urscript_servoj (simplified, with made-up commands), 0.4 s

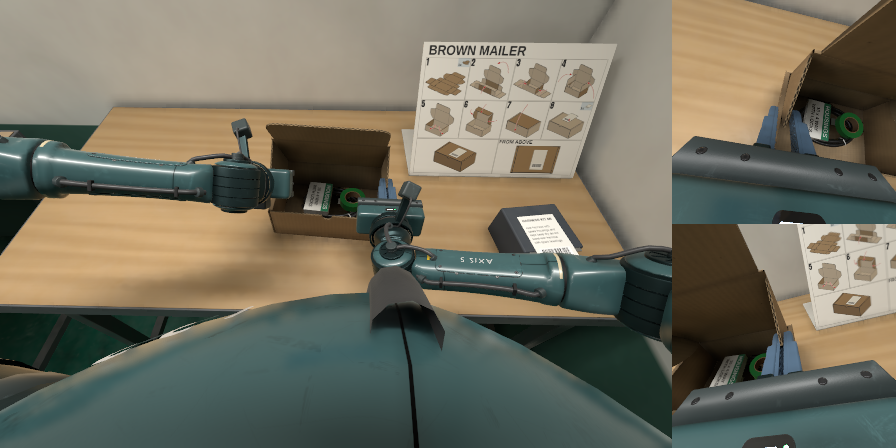R joints 55 21 -100 99 -27 -77 102, 531 -18 129, 97 9 -22, 10 -100 1, 3. L joints 73 50 -103 117 19 -68 93, 512 207 127, 72 7 -69, 8 -100 -2, 18. Torso joints 461. Base. Head 9 54. Camera 101 12 579, 58 9 -81, 16 -99 0
right: servoj([0.9582, 0.3680, -1.7376, 1.7245, -0.4691, -1.3514, 1.7787])
right: rq_move(249)
left: servoj([1.2761, 0.8748, -1.7981, 2.0335, 0.3246, -1.1950, 1.6245])
left: rq_move(214)
set_torso([0.461])
set_base([0.000, 0.000, 0.0000])
set_head([0.1621, 0.9443])

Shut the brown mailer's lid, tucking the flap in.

right: servoj([0.9565, 0.3690, -1.7352, 1.7226, -0.4609, -1.3530, 1.7790])
right: rq_move(248)
left: servoj([1.2751, 0.8972, -1.7933, 2.0965, 0.3208, -1.2383, 1.6318])
